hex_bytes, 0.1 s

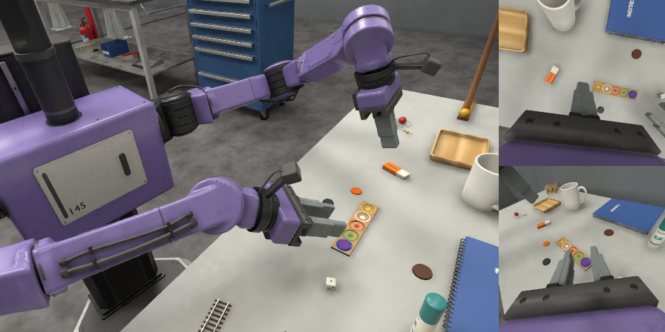R 116 411 401, 87 43 23, 25 1 -97, 33. L 256 352 550, 31 94 -15, -57 6 -82, 0. Camera 493, -3 59 81, 100 6 0

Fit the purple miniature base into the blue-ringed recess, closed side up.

done
